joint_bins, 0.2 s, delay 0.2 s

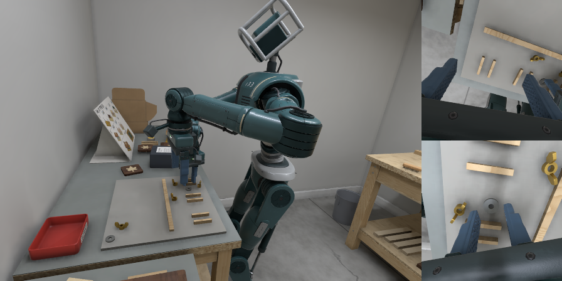R joints 69 -16 -94 74 -110 86 -35, 338 173 48, 1 0 -100, 81 59 0, 34. L joints 66 84 -61 119 -89 97 56, 354 384 197, -2 0 -100, 36 -93 -1, 92. Torso joints 472. Base. Camera 289 981 498, -3 -95 -32, -100 1 7

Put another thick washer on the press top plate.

126 128 122 124 128 121 102 79 128 128 128 128 128 128 128 214 128 128 128 128
